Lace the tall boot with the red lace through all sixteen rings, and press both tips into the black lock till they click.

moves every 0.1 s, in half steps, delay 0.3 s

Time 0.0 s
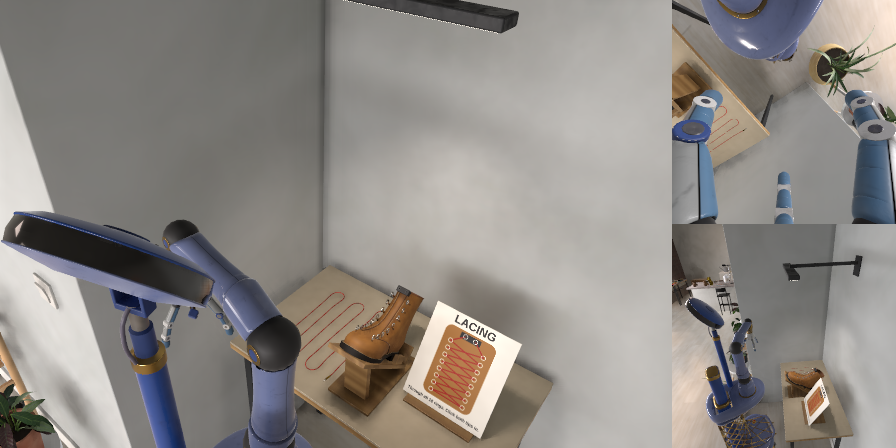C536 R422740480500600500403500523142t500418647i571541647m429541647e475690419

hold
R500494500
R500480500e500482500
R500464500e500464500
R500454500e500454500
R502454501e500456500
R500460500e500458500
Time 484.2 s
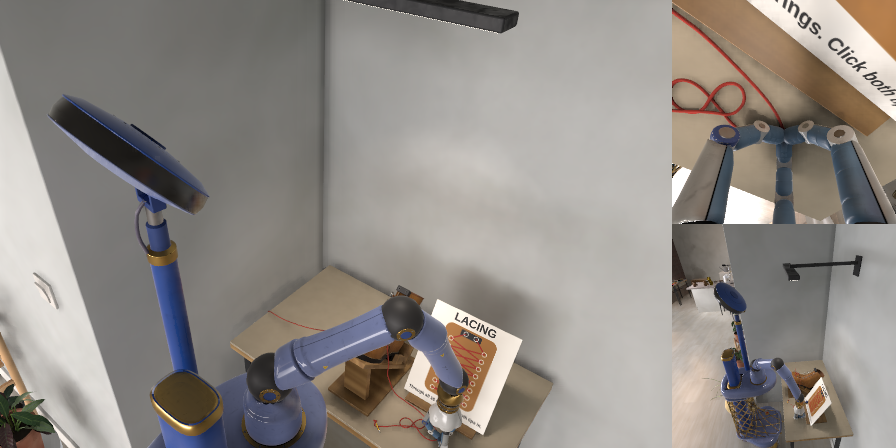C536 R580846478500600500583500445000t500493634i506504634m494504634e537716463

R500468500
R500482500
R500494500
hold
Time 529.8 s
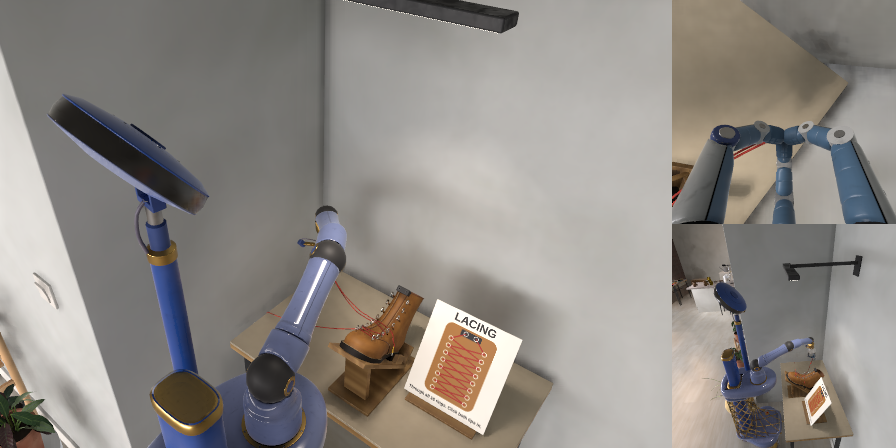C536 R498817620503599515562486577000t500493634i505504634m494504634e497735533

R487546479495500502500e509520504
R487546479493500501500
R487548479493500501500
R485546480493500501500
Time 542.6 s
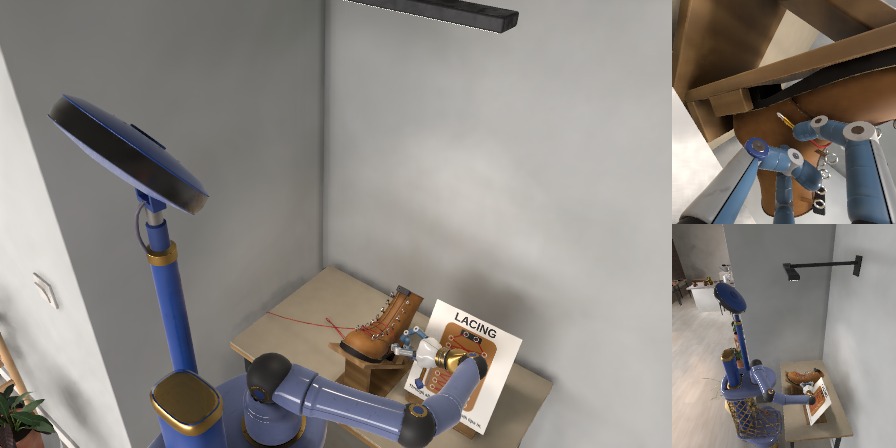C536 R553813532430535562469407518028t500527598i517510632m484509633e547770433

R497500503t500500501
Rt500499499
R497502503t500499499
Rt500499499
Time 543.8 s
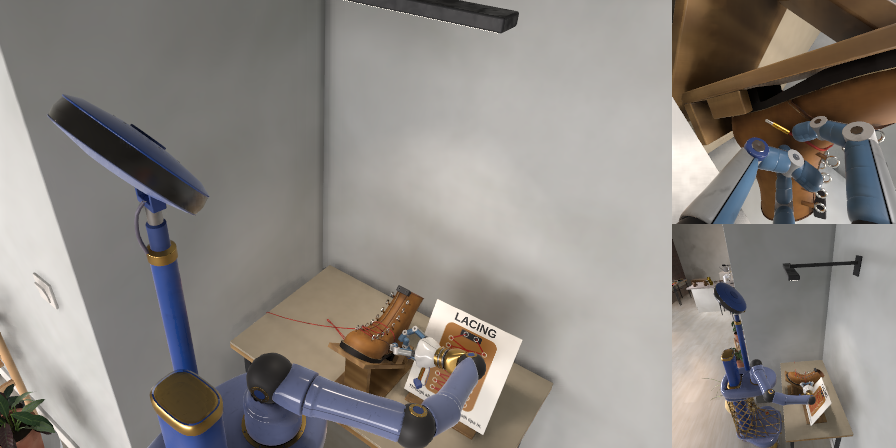C536 R552813533430535562469407518027t500527598i516510632m484509633e547770433

R500502500t500499499
R502504496
R503506493t500499499
R504506491t500500499
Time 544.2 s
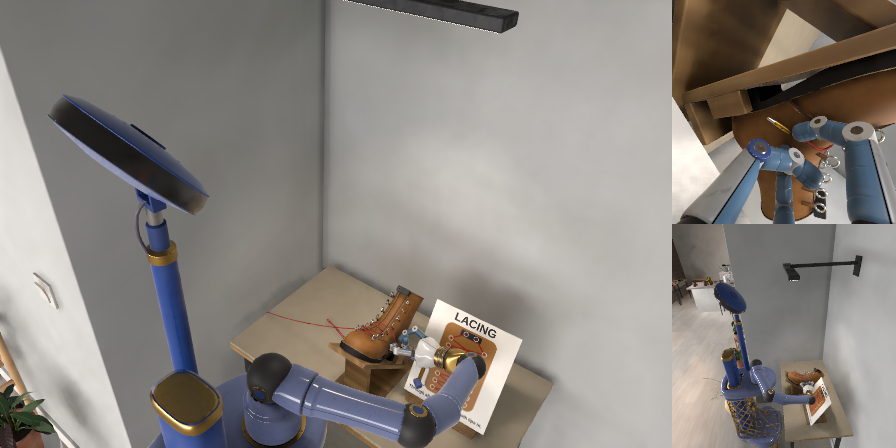C536 R552813533430535562469407518027t500528599i516510632m484509633e547770433

R501506494t500501500
R497508497
R496510498t500500502
R496510498t500500502
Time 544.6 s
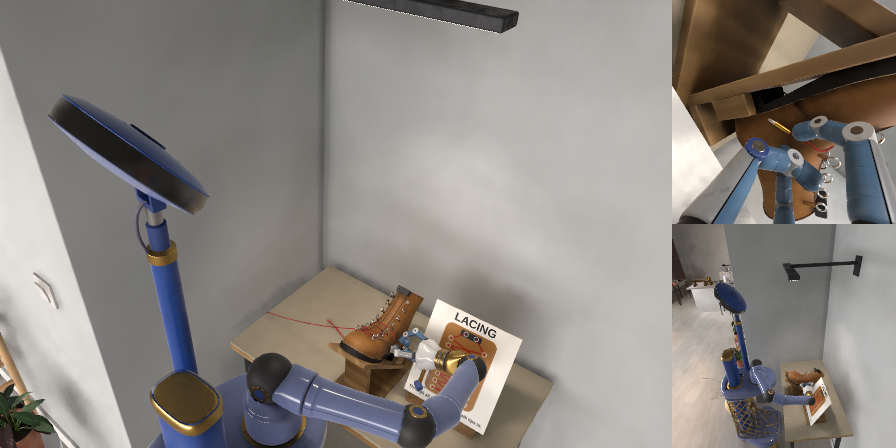C536 R553815531430535562469407518027t500527598i516510633m484509633e547771433

R498508499
Rt500500498
Rt500499499
Rt500499499
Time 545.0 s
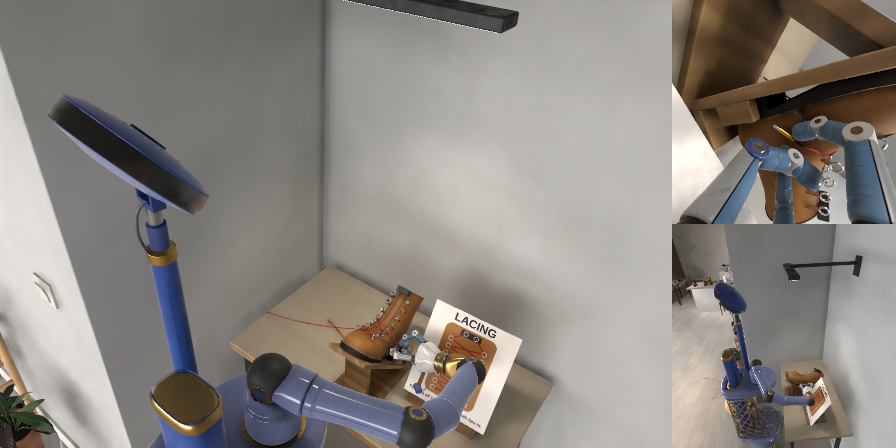C536 R552817531430535562469407518027t500527600i516510633m484509633e546772432

Rt500499499
Rt500500499
hold
R497500501t500501501
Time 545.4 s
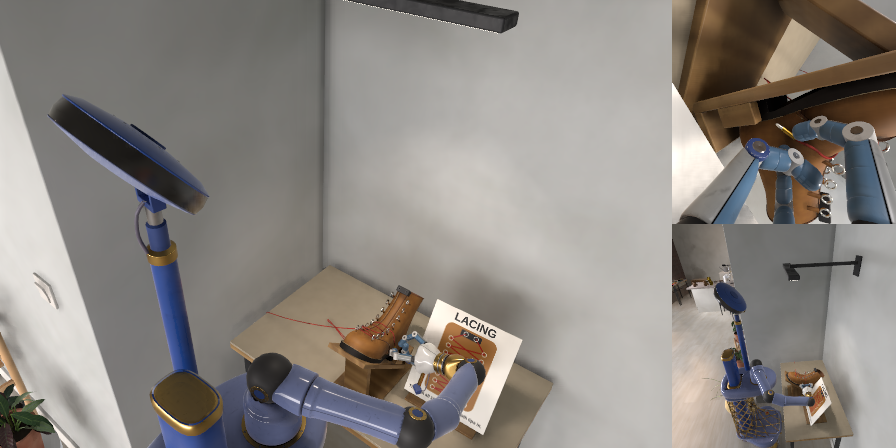C536 R552817531430535562469407518027t500527599i516510633m484509633e546772432

R497500503
R497502503t500501502
hold
R497500503t500499499
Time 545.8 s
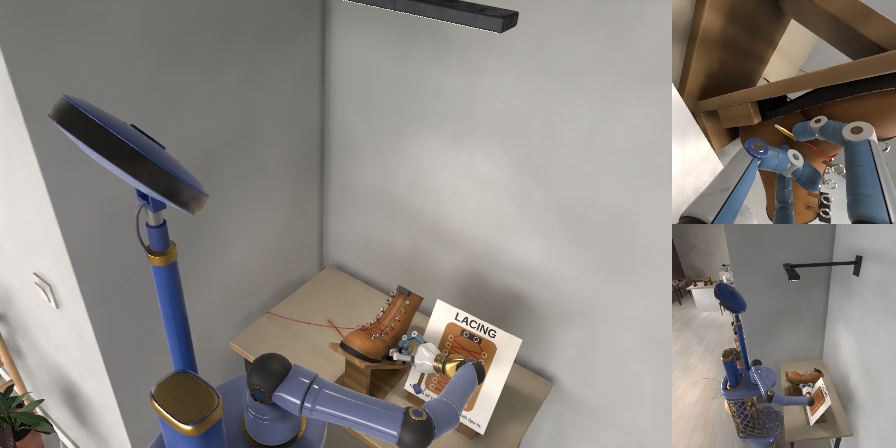C536 R552817531430535562469407518027t500527598i516510633m484509633e546772432

R497500503t500499499
R497500503t500499499
R500500500t500500499
hold
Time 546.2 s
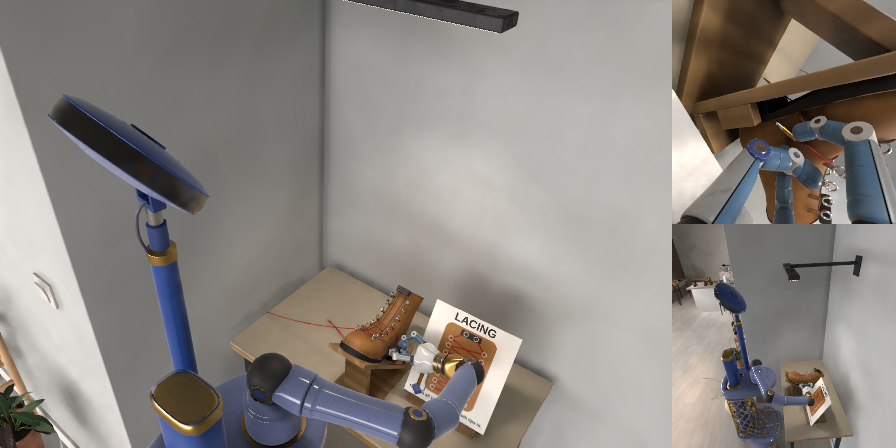C536 R552817531430535562469407518027t500527599i516509632m484509633e546772432

hold
Rt500500501
hold
Rt500501502
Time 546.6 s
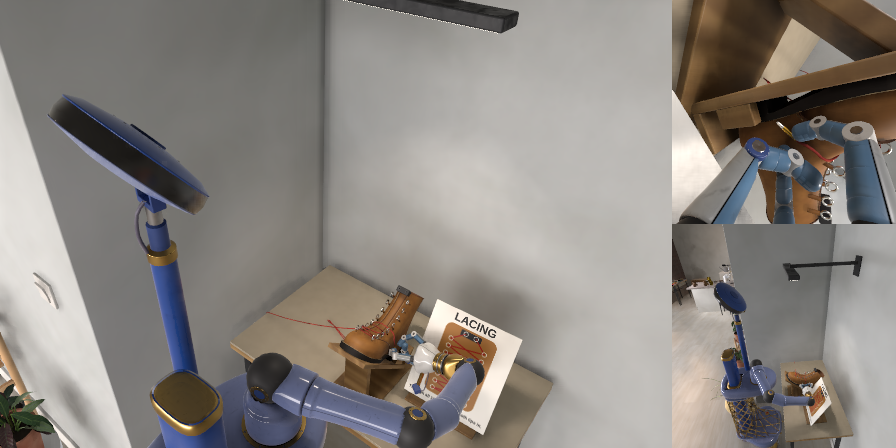C536 R552817531430535562469407518027t500527597i516509632m484509633e546772432

hold
Rt500500499i497498501m503498501
Rt500499499
Ri497498501m504498501
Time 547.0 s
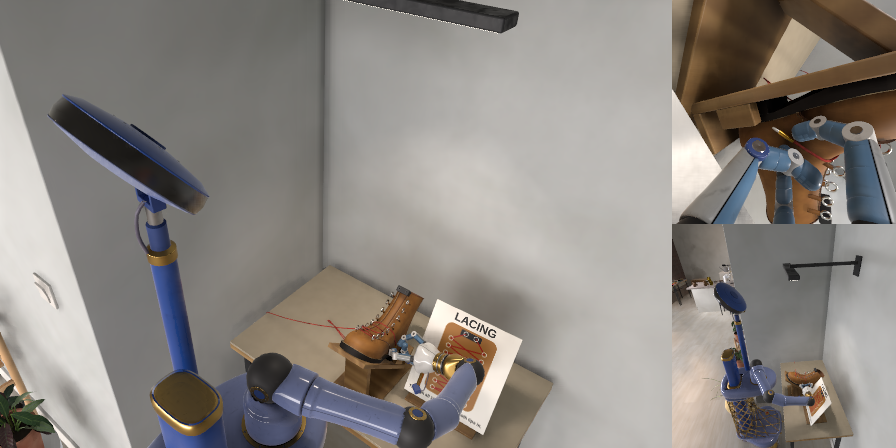C536 R552817531430535562469407518027t500527599i516509632m484509633e546772432

Rt500499499i496498501m504498500
Ri496499501m505497499
Rt500501500i496499501m505497498
Rt500501501i496499500m505497498
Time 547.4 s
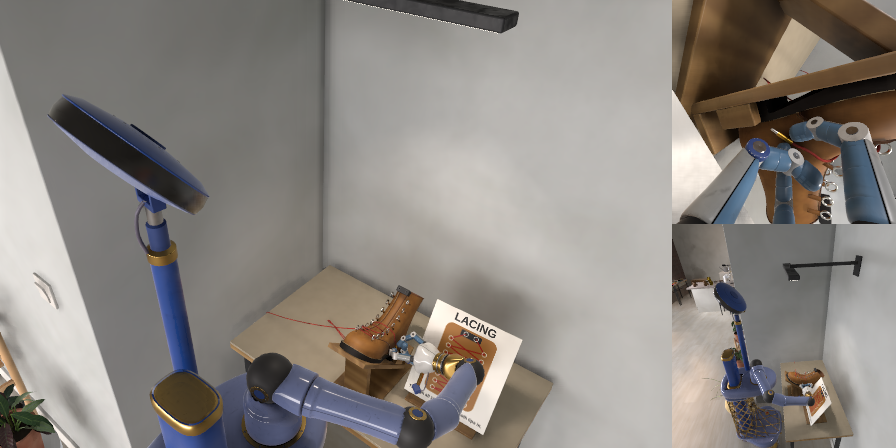C536 R552817531430535562469407518021t500527598i513507633m487507634e546772432

Ri496498500m505497498
Rt500500502i496499499m505497497
Rm505499498
Rt500499499
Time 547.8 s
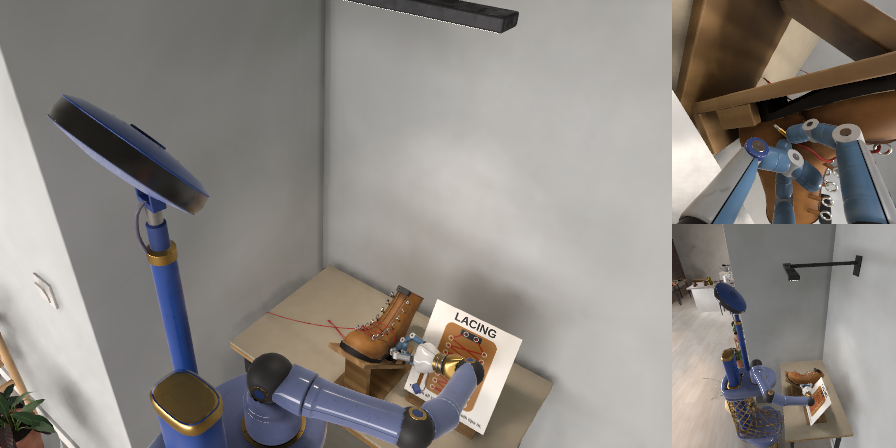C536 R552817531430535562469407518016t500527598i509506634m491504633e546772432

Rm503500499
hold
Rt500500499
hold
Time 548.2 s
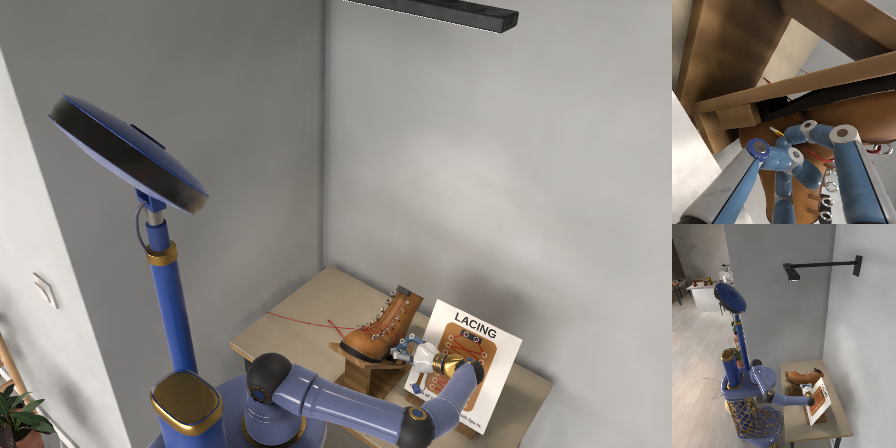C536 R552817531430535562469407518012t500527599i507505634m494503632e546772432

R503496497t500480525i500499498m498502501
R513490491t500465532i505502498m493505501
R522484486t500462528i509505499m489507501
R522484486t500474514
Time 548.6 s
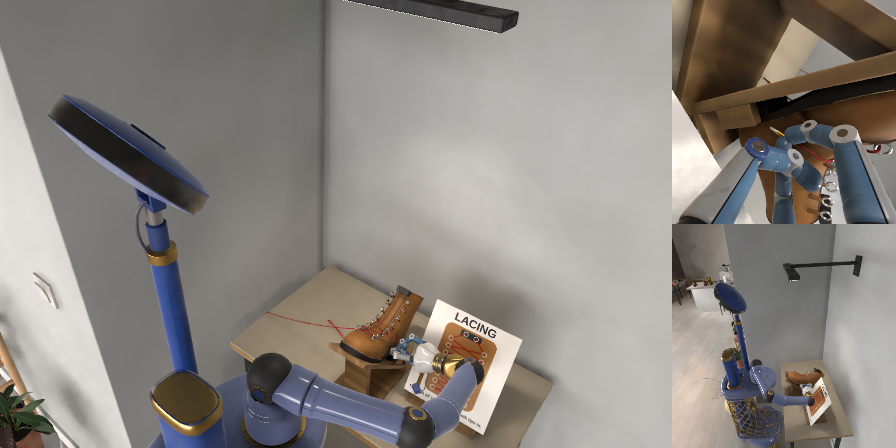C536 R552817531430535562469407518012t500526598i508505634m494502632e546772432

R516488490t500483509
R509494495t500491503i502501500
hold
hold
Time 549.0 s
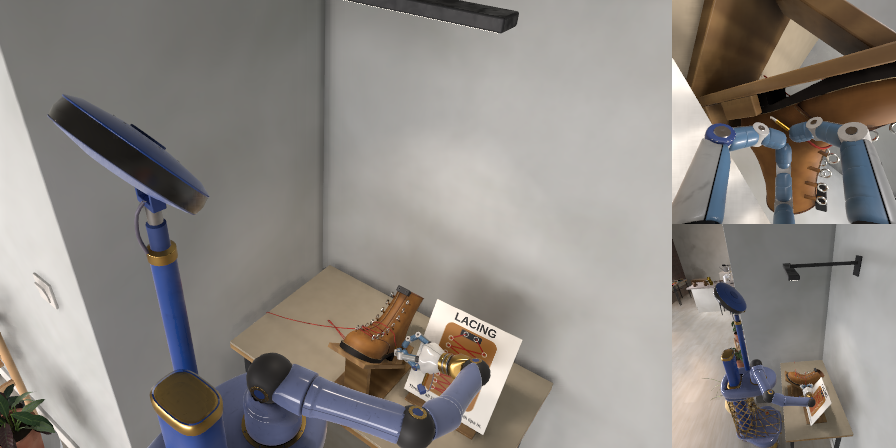C536 R555814529430535562469407518016t500488631i515509633m485509633e547770432

hold
hold
hold
hold
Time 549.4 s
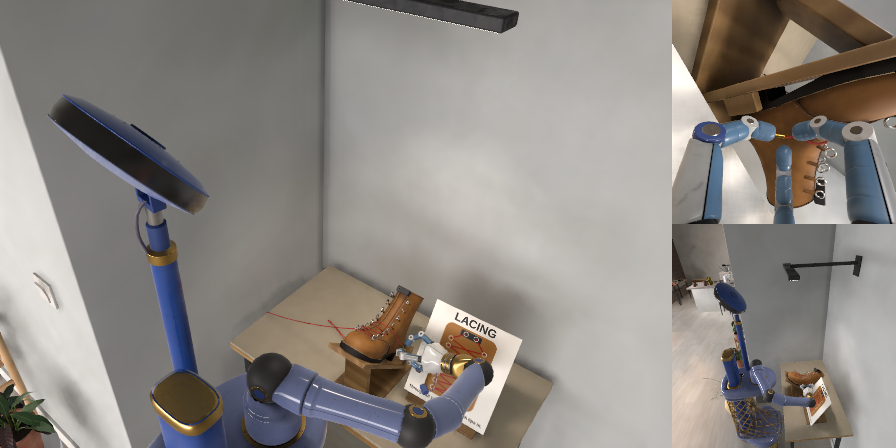C536 R556814528430535562469407518022t500481632i516509633m483509633e547770432

R500502500
hold
hold
hold
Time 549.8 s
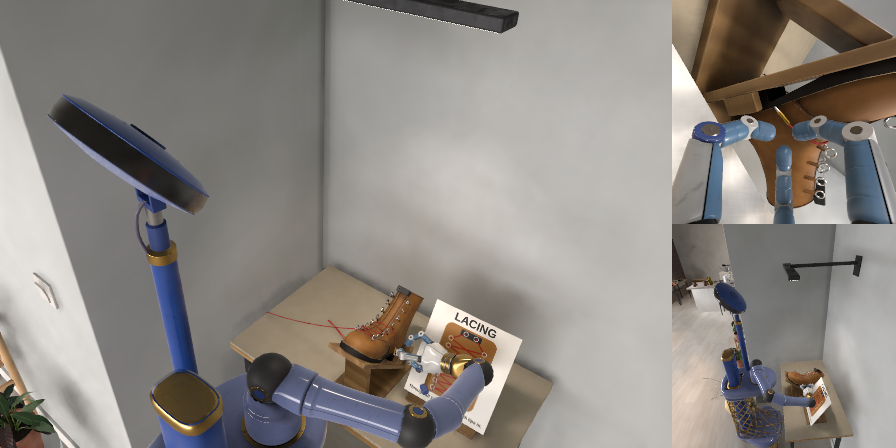C536 R556814528430535562469407518022t500481632i516509633m483509633e547770433

Rt500505502
Rt500504504
Rt500506501
Rt500510495
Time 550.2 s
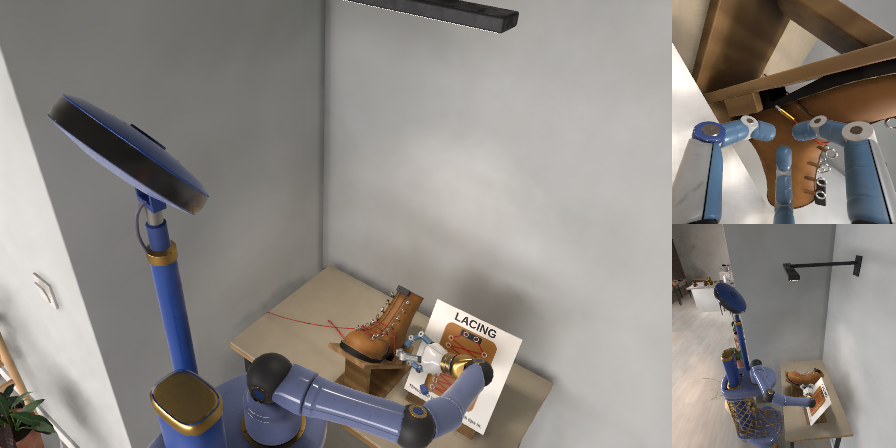C536 R556814528430535562469407518021t500482633i516509633m483509633e547770433

Rt500510495
Rt500510495
Rt500510494
Rt500509494
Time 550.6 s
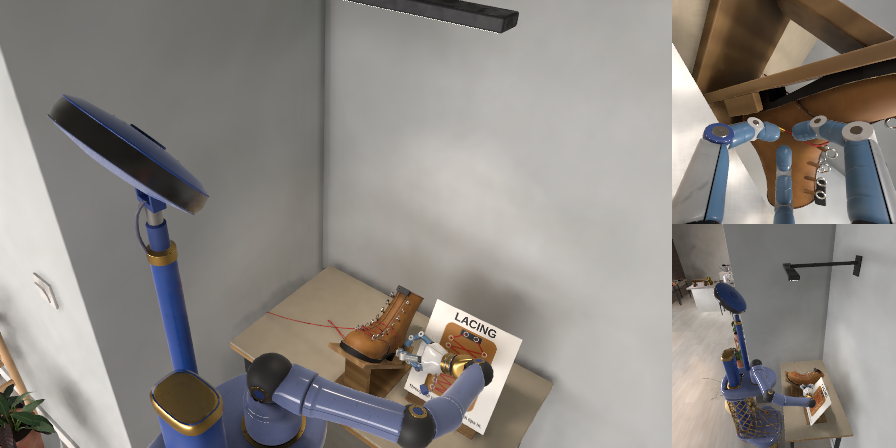C536 R556814528430535562469407518014t500492631i516509633m483509633e547770433

Rt500509494
Rt500509493
Rt500508493
Rt500508493
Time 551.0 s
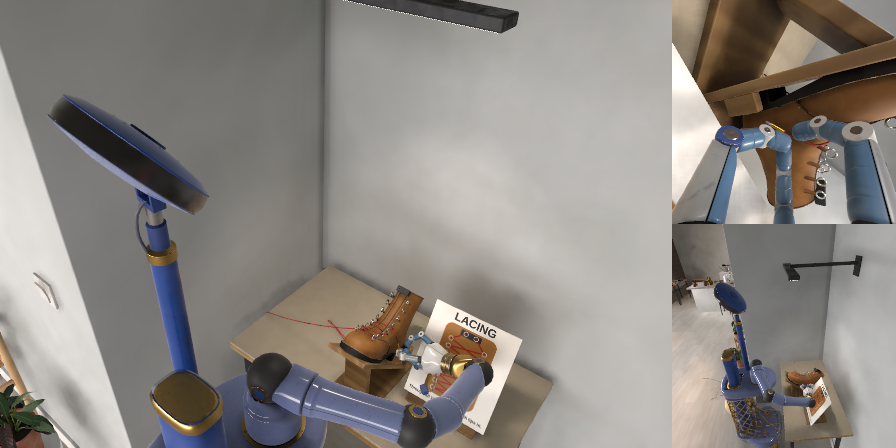C536 R556814528430535562469407518011t500502625i516509633m483509633e547770433

Rt500508492
Rt500507492
Rt500507492
Rt500507492
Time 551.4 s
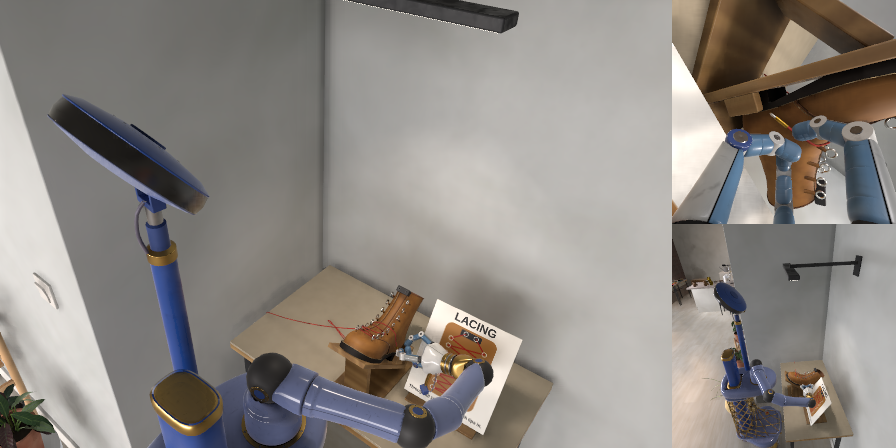C536 R556814528430535562469407518017t500512617i516509633m483509633e547770433

Rt500506492
Rt500506492
Rt500505493
hold
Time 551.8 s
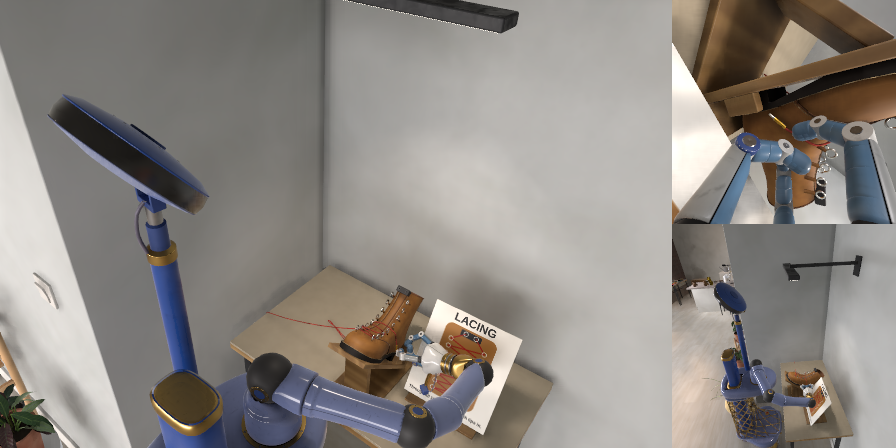C536 R556814528430535562469407518024t500522606i516509633m483509633e547770433

hold
Rt500501500
hold
Rt500501502
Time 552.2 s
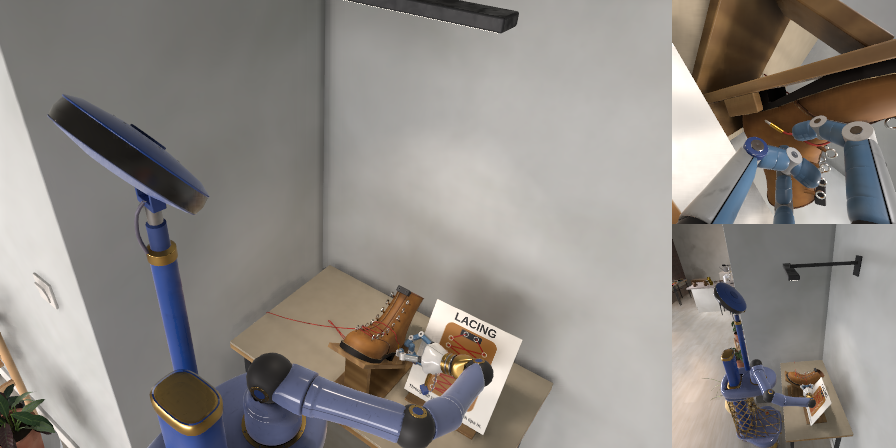C536 R556814528430535562469407518027t500527599i516509633m483509633e547770433

Rt500500501
Rt500499499
Rt500499499
Rt500499499
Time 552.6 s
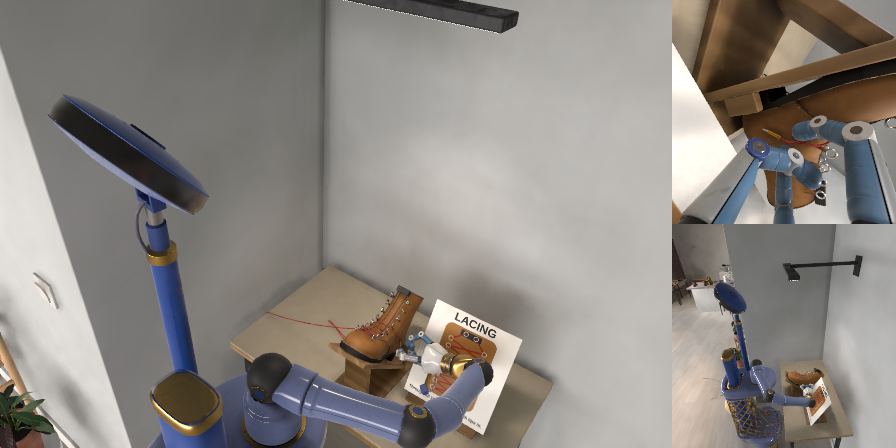C536 R556814528430535562469407518028t500528601i516509633m483509633e547770433

Rt500500498
hold
Rt500500499
Rt500500501
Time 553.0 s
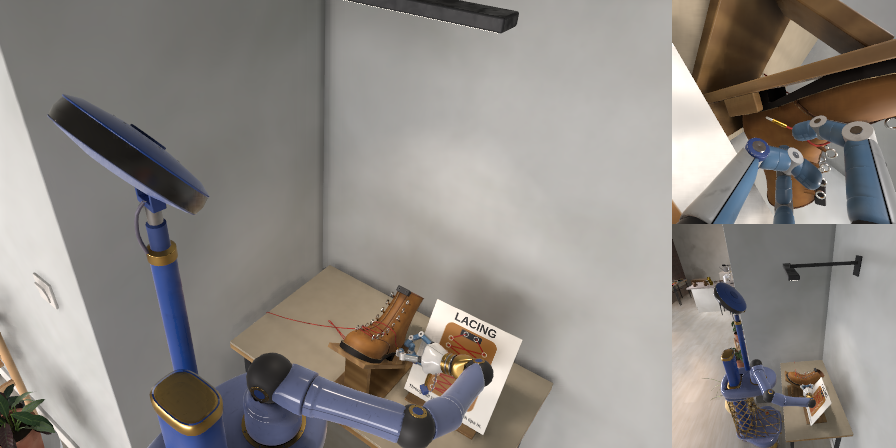C536 R556814528430535562469407518027t500527599i516509633m483509633e547770433

hold
Rt500501502
hold
Rt500500498
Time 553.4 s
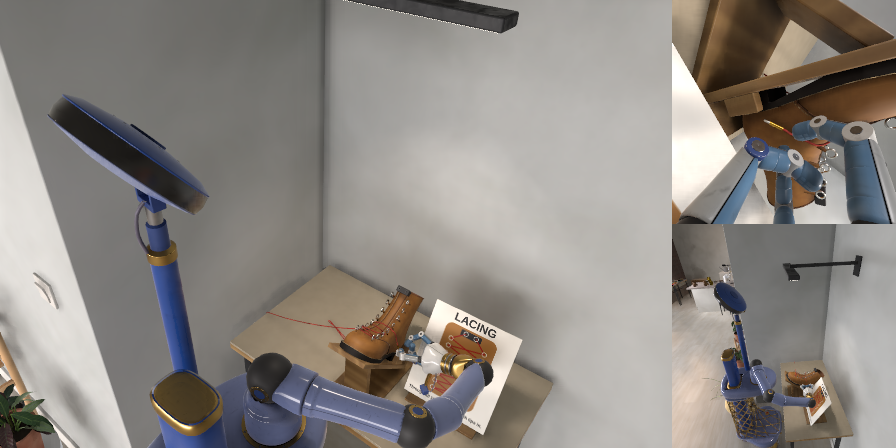C536 R556814528430535562469407518027t500527599i516509633m483509633e547770433

Rt500499499
Rt500499499
Rt500499499
Rt500500499
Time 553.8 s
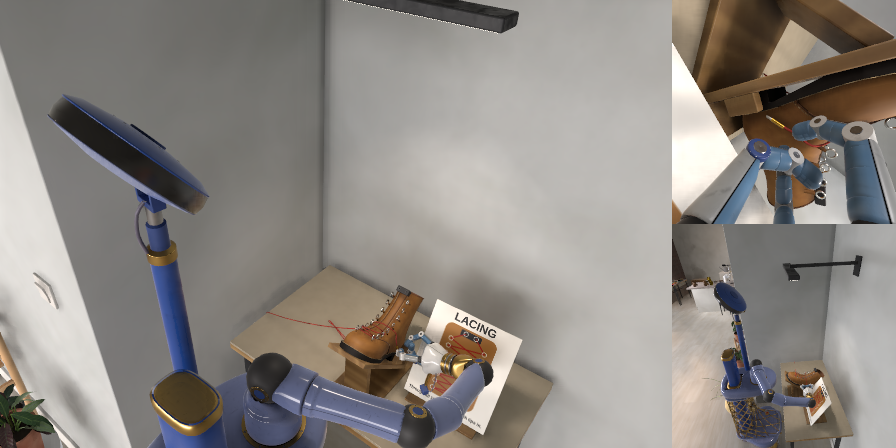C536 R556814528430535562469407518028t500528599i516509633m483509633e547770433

hold
Rt500501501
Rt500501502
hold
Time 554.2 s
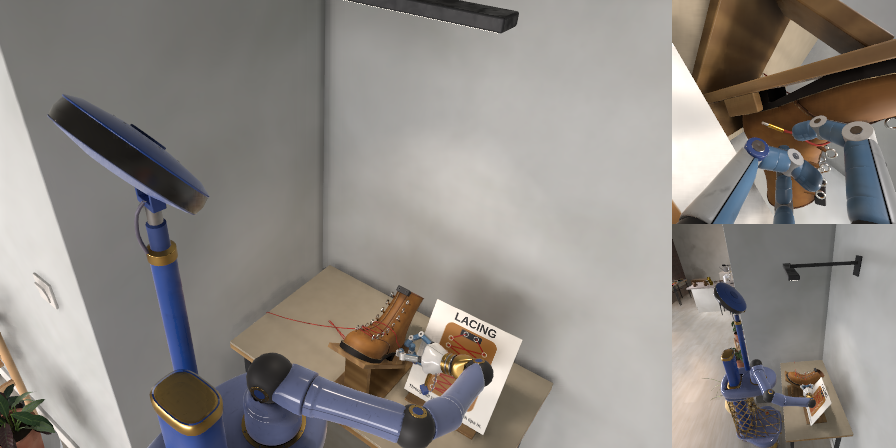C536 R556814528430535562469407518027t500527597i516509633m483509633e547770433

hold
Rt500499499
hold
hold
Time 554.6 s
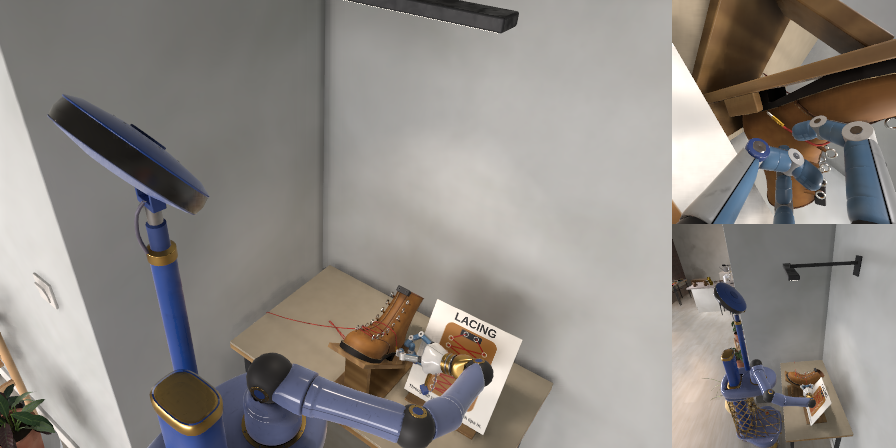C536 R556814528430535562469407518028t500528599i516509633m483509633e547770433

Rt500500499
hold
hold
Rt500500501
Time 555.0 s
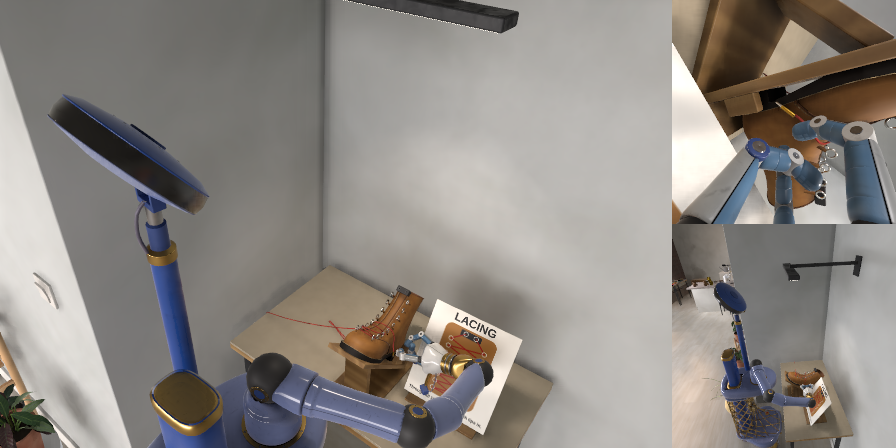C536 R556814528430535562469407518027t500527598i516509633m483509633e547770433

Rt500500502
Rt500501502
hold
Rt500500498
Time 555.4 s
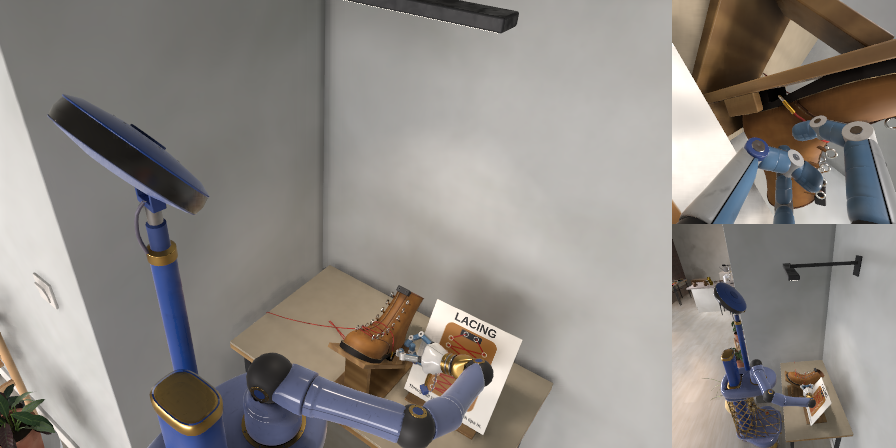C536 R556814528430535562469407518027t500527598i516509633m483509633e547770433

Rt500499499
hold
Rt500499499
hold
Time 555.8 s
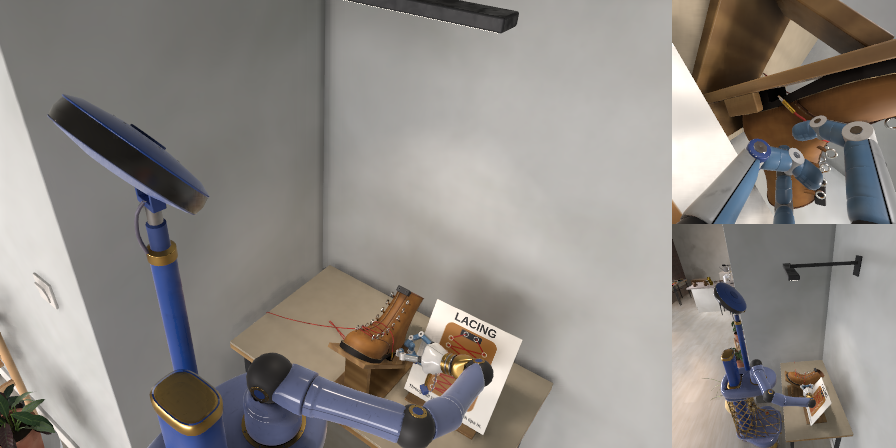C536 R556814528430535562469407518028t500528598i516509633m483509633e547770433

Rt500501500
Rt500501501
Rt500501502
Rt500500502
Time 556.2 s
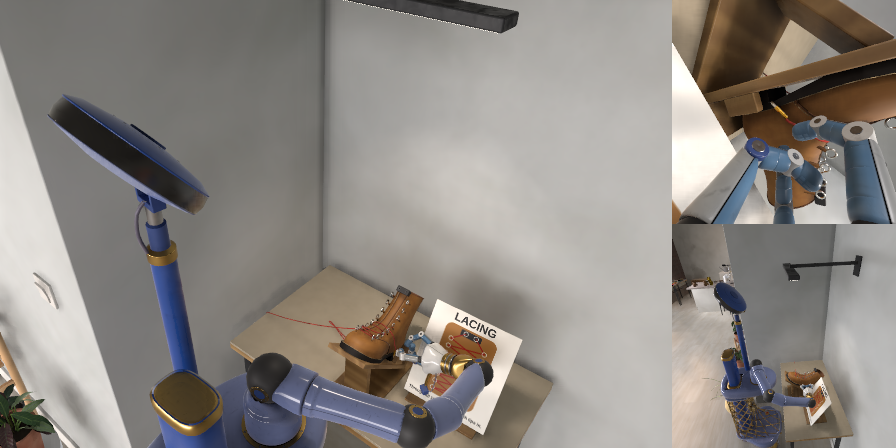C536 R556814528430535562469407518027t500527597i516509633m483509633e547770433

hold
Rt500499499
hold
hold
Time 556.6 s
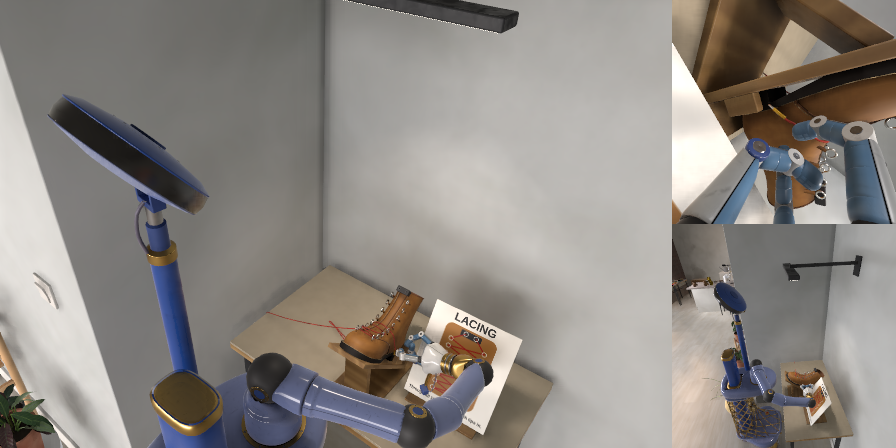C536 R556814528430535562469407518027t500527600i516509633m483509633e547770433

Rt500500499
hold
hold
Rt500500501
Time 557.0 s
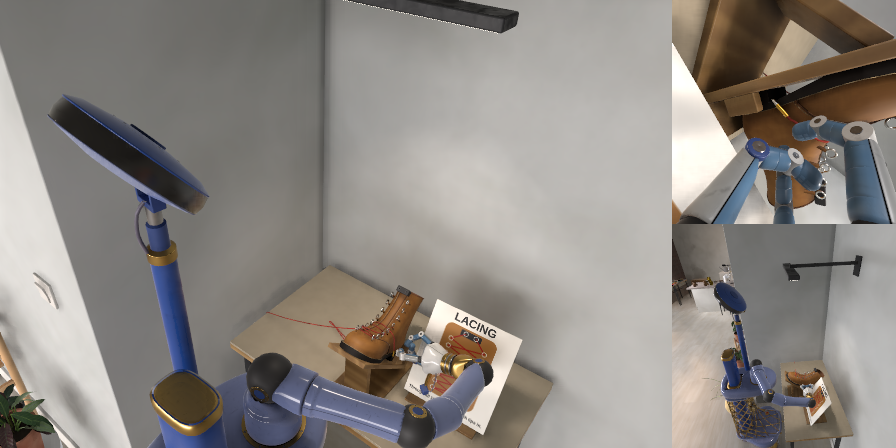C536 R556814528430535562469407518027t500527598i516509633m483509633e547770433

Rt500501502
hold
hold
Rt500499499
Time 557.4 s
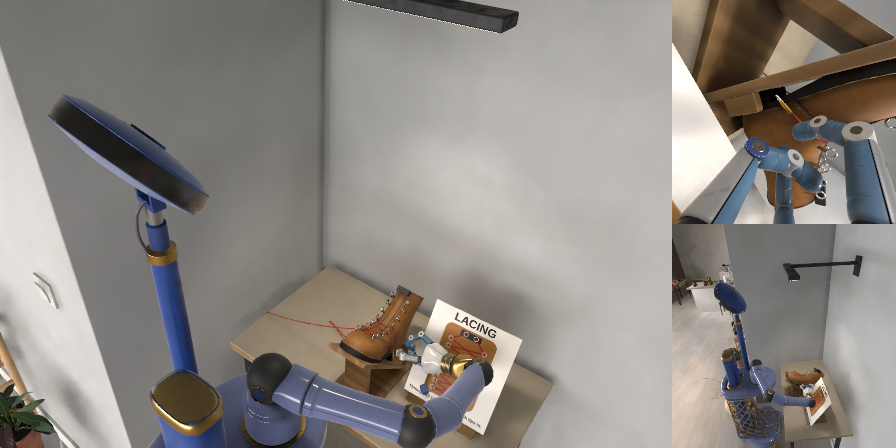C536 R556814528430535562469407518027t500527598i516509633m483509633e547770433

hold
hold
Rt500500499
hold
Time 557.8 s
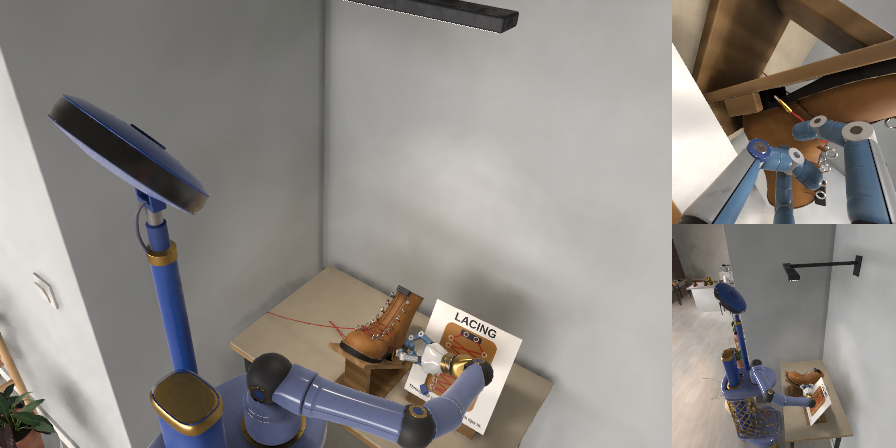C536 R556814528430535562469407518027t500527599i516509633m483509633e547770433

hold
Rt500500501
hold
Rt500501502
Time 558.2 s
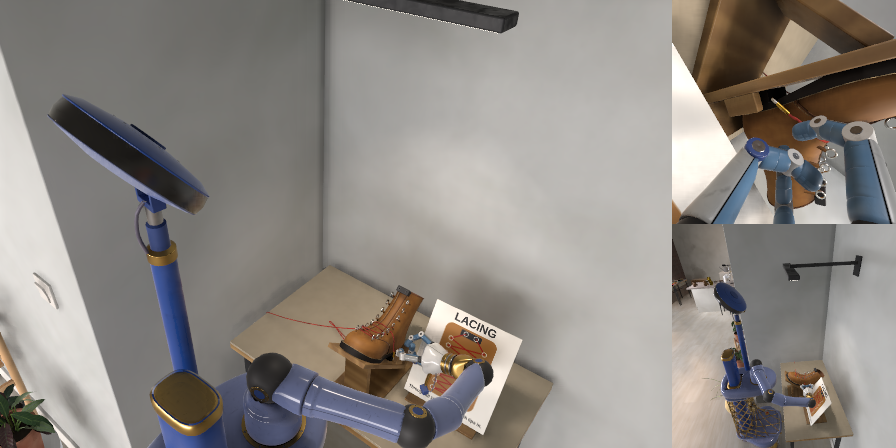C536 R556814528430535562469407518027t500527598i516509633m483509633e547770433

hold
R500496500t500493510i494496500m507496500
R496484498499494506500t500466529i498499500m502499500
R494470499498486514500t500461530
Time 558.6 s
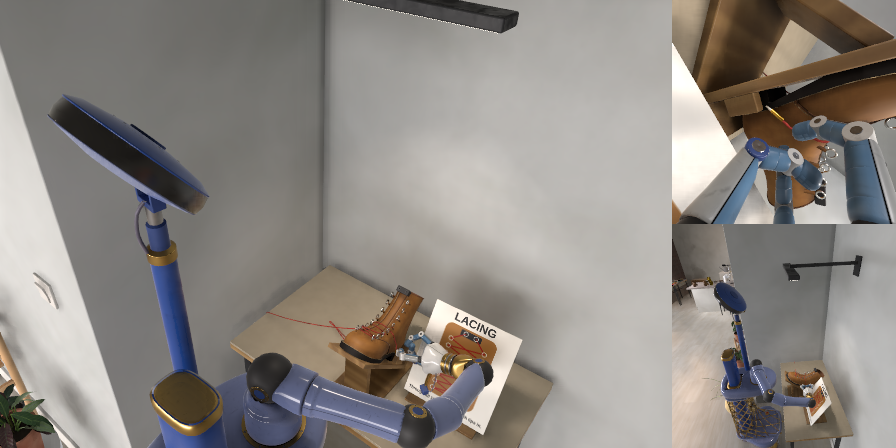C536 R556814528430535562469407518028t500528600i516509633m483509633e547770433

R494466499499484517500
R494468499500486515500t500481508
R494480499500490511500
R497492501
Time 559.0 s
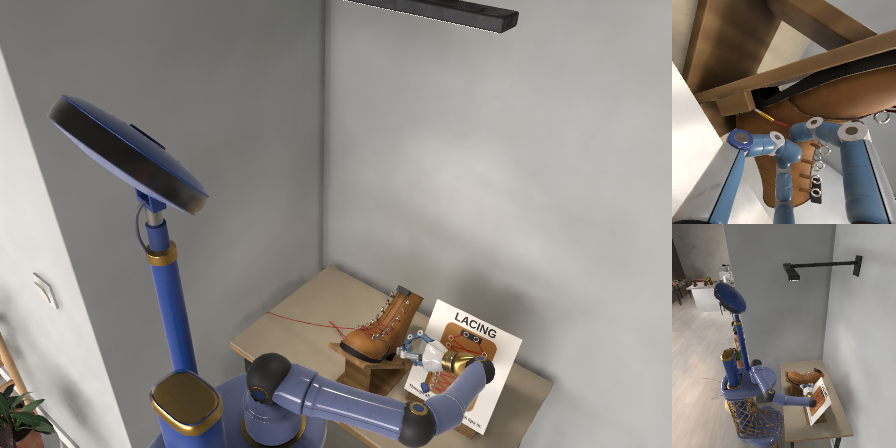C536 R555810528424531557474405517008t500496628i514508633m486508633e548770437

hold
hold
hold
Rt500504504
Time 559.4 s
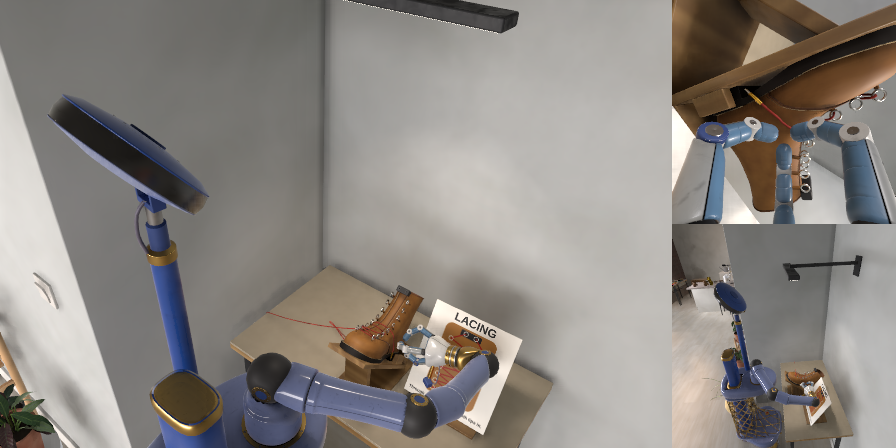C536 R554806528419526553479404516017t500483632i514508633m485508633e549770440

hold
Rt500510496
Rt500510495
Rt500510495
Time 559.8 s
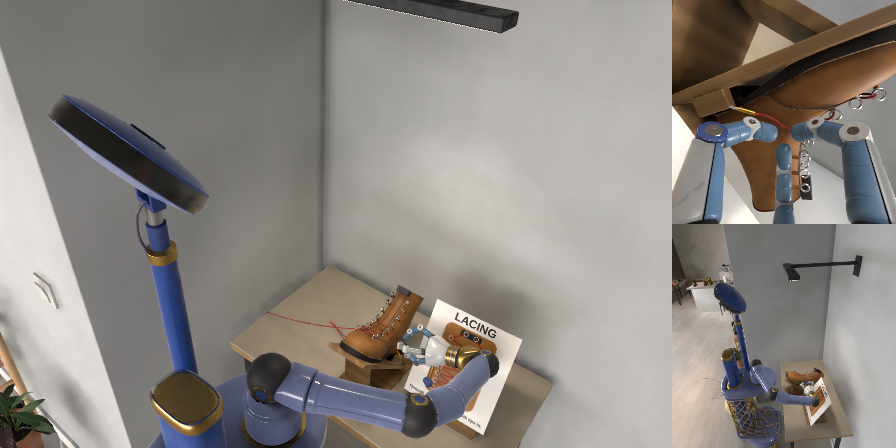C536 R554806528419526553479403516016t500485634i514508633m485508633e549770440

Rt500510494
Rt500509494
Rt500509494
Rt500509493
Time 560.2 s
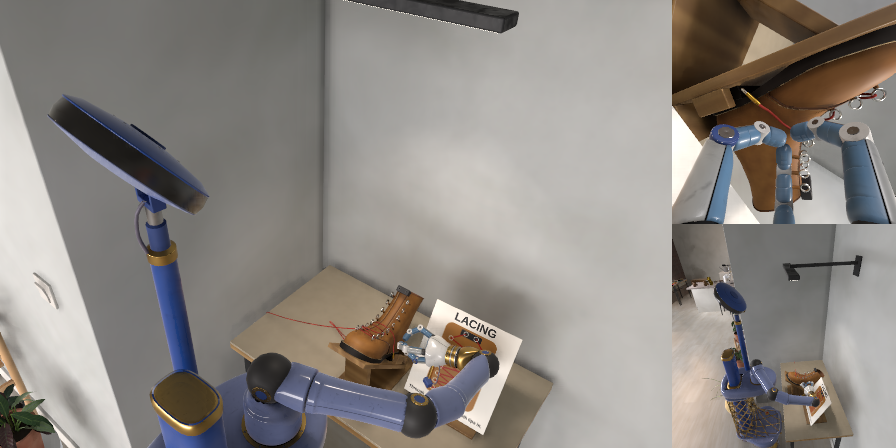C536 R554806528419526553479403516008t500496630i514508633m485508633e549770440

Rt500508493
Rt500508493
Rt500508492
Rt500507492
